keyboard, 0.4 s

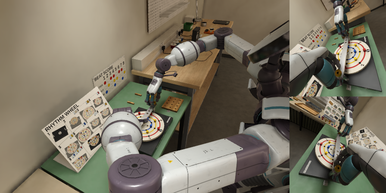R 37 788 1001, 0 100 1, -67 1 -74, 37, tips 21 29 153, 34 86 154, 9 87 154. L -105 785 735, 0 100 0, 9 0 -100, 37, tips 21 -30 153, 34 -86 154, 9 -87 154. Base. Camera 923, -2 60 80, 100 4 0

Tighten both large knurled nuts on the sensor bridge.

R> a2 r1 w1 q23 L> d1 f1 w1 q22 x1
